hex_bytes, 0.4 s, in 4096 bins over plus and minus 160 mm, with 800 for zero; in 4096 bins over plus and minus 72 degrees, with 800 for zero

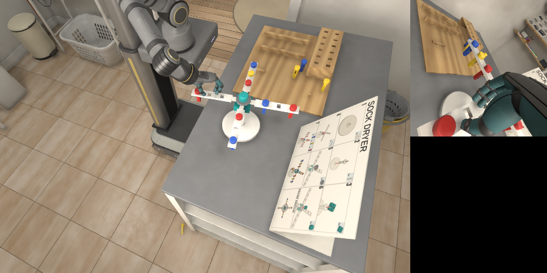R -33 683 569, 8 100 -1, 97 -7 22, 30, tips 13 18 105, 18 61 105, 4 60 106. Base. Camera 1717, -6 87 49, 100 7 0

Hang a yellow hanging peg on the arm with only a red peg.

8048157748008008008A97FF7E87F88008127FC7F381F809800800800
